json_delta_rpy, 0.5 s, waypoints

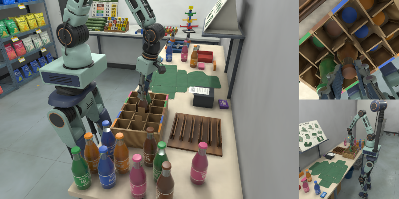R 371 -47 184, -19 7 -98, -34 -94 0, 26. Base. Camera 617 -853 655, -22 83 -52, 97 26 0

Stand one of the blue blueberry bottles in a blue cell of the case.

{"arm": {"position": {"x": -1.0, "y": -1.4, "z": 20.3}, "rotation": {"roll": 0.0, "pitch": 0.1, "yaw": 0.0}, "grip": 0.32}, "base": {"forward": 0.1, "left": 0.0, "turn_left": 0.0}}
